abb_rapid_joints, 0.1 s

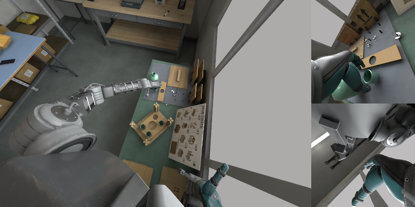R joints -37 16 -17 137 4 75 -5, 255 -161 636, 67 20 72, -68 -23 70, 96, tips 15 -12 123, 21 106 124, 4 106 125, -13 107 122. L joints 16 42 -41 69 30 -23 -6, 551 397 75, 16 30 -94, -89 46 0, 57, tips 15 -11 124, 24 -83 125, 6 -83 125, -10 -40 66. Torso joints 604. Base. Head 45 69. Camera 200 39 942, 26 26 -93, 71 -71 0
T_ROB_R: MoveAbsJ [-36.7,15.6,-16.7,137.0,3.6,75.3,-5.1], vmax, fine, tool0;
T_ROB_R: g_MoveTo 96.0;
T_ROB_R: Set_thumb [14.9,-12.1,123.0];
T_ROB_R: Set_index [21.1,105.7,124.2];
T_ROB_R: Set_middle [3.9,106.4,125.3];
T_ROB_R: Set_ring [-12.5,106.8,121.6];
T_ROB_L: MoveAbsJ [16.1,42.2,-41.1,69.4,29.9,-23.3,-5.6], vmax, fine, tool0;
T_ROB_L: g_MoveTo 56.6;
T_ROB_L: Set_thumb [14.7,-11.0,124.3];
T_ROB_L: Set_index [23.7,-82.6,125.3];
T_ROB_L: Set_middle [5.9,-82.6,125.1];
T_ROB_L: Set_ring [-9.8,-40.0,66.1];
Set_torso [604.2];
Set_base [0.0,0.0,0.0];
Set_head [44.9,68.8];

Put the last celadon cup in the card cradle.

T_ROB_R: Set_thumb [14.9,-12.0,123.1];
T_ROB_R: Set_index [21.1,105.6,124.2];
T_ROB_R: Set_middle [3.9,106.3,125.3];
T_ROB_R: Set_ring [-12.6,106.7,121.6];
T_ROB_L: MoveAbsJ [17.0,40.4,-42.1,65.4,30.3,-20.9,-6.7], vmax, fine, tool0;
T_ROB_L: g_MoveTo 56.9;
T_ROB_L: Set_thumb [14.8,-10.8,124.3];
T_ROB_L: Set_index [23.7,-82.8,125.3];
T_ROB_L: Set_middle [5.9,-82.8,125.1];
T_ROB_L: Set_ring [-9.8,-40.0,65.9];
Set_base [0.1,0.0,0.0];
Set_head [44.8,68.7];
